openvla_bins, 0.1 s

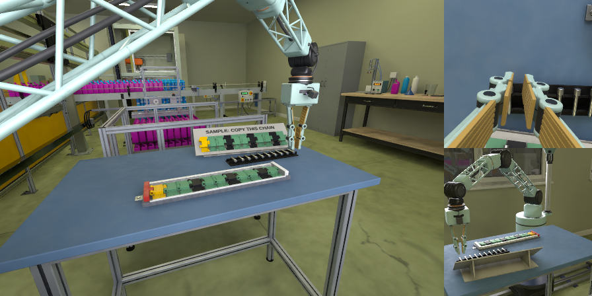R 304 -20 871, 1 96 29, -97 7 -21, 16. Camera 324, -3 -95 -31

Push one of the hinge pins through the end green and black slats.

129 128 130 128 125 127 24
